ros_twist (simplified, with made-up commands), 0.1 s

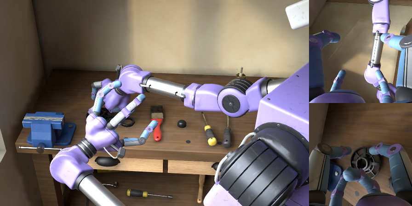R 911 -89 58, 65 3 -76, -76 -5 -65, 0, tips 0 -45 179, 45 0 179, 0 -26 113, -44 0 179. L 568 51 307, -8 -94 34, -79 -15 -59, 141, tips 0 81 179, 81 0 179, 0 -80 179, -81 0 179. Camera -190 772 1066, 56 -59 -58, -73 -69 0

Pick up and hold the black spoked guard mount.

right_twist: {linear: {x: 0.000, y: 0.000, z: 0.000}, angular: {x: 0.00, y: 0.00, z: 0.00}}
right_gripper: {position: 0.000}
right_thumb: {thumb_x: 0.000, thumb_y: 0.000, thumb_z: 0.000}
right_index: {index_x: 0.000, index_y: 0.000, index_z: 0.000}
right_middle: {middle_x: 0.000, middle_y: 0.000, middle_z: 0.000}
right_ring: {ring_x: 0.000, ring_y: 0.000, ring_z: 0.000}
left_twist: {linear: {x: 0.000, y: 0.000, z: 0.000}, angular: {x: 0.00, y: 0.00, z: 0.00}}
left_gripper: {position: 0.142}
left_thumb: {thumb_x: 0.000, thumb_y: 0.000, thumb_z: 0.000}
left_index: {index_x: 0.000, index_y: 0.000, index_z: 0.000}
left_middle: {middle_x: 0.000, middle_y: 0.000, middle_z: 0.000}
left_ring: {ring_x: 0.000, ring_y: 0.000, ring_z: 0.000}
